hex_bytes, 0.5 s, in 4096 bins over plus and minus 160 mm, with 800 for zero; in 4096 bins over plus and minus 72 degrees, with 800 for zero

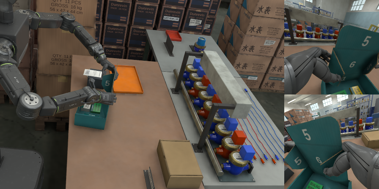R -7 1018 1463, -4 59 81, 100 0 4, 41, tips 11 12 104, 17 70 106, 3 61 105, -10 66 102, -23 64 92. L -15 1018 1650, 4 59 -81, -100 0 -5, 55, tips 13 -7 105, 19 -76 106, 2 -73 105, -10 -68 103, -23 -70 92. Base. Camera 2053, 10 55 83, 98 -18 0

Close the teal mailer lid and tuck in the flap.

82881F8378008137FEC927FE88E7E27FE7907ED8087967F58017EE8017FE7B48008257E982F7F68077FF833800800800800800800800800800800800800800800800800800800
